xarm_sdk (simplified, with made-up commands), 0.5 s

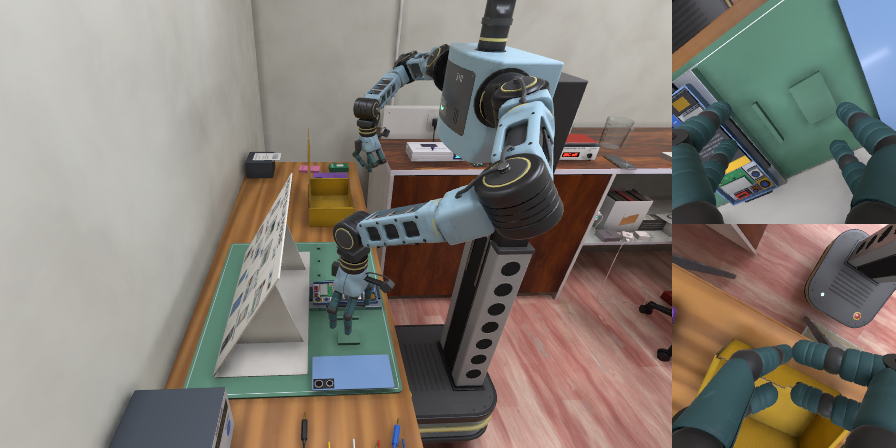R 270 -290 141, -12 -7 -99, -51 86 0, 0, tips 1 0 133, 19 13 106, -19 13 105, -19 -12 105. L 386 323 60, 0 -1 -100, 52 85 -1, 84, tips 19 50 131, 19 -50 131, -19 -50 131, -19 50 132. Base. Camera 458 913 676, -5 -84 -54, -100 5 2
right.set_servo_cartesian([270.5, -290.5, 140.8, -179.9, -8.3, -149.7])
right.set_gripper_position(0)
right.move_thumb(0.9, 0.0, 132.6)
right.move_index(18.6, 13.0, 105.9)
right.move_middle(-18.6, 12.5, 105.4)
right.move_ring(-18.6, -12.4, 105.2)
left.set_servo_cartesian([385.9, 322.9, 60.0, -179.7, 0.1, 148.6])
left.set_gripper_position(636)
left.move_thumb(18.8, 49.8, 131.1)
left.move_index(18.6, -50.0, 131.4)
left.move_middle(-18.6, -49.9, 131.4)
left.move_ring(-18.6, 49.9, 131.6)
base.move(0.0, 0.0, 0.0)

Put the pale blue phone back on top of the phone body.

right.set_servo_cartesian([270.6, -290.6, 140.7, -179.9, -8.3, -149.7])
right.move_thumb(0.8, -0.1, 132.6)
right.move_middle(-18.6, 13.0, 105.2)
right.move_ring(-18.6, -11.9, 105.7)
left.set_servo_cartesian([387.8, 428.6, 69.3, -180.1, 0.2, 172.7])
left.set_gripper_position(637)
left.move_thumb(18.8, 50.1, 131.1)
left.move_index(18.6, -50.4, 131.4)
left.move_middle(-18.6, -50.3, 131.4)
left.move_ring(-18.6, 50.3, 131.5)
base.move(-0.1, 0.1, 0.0)
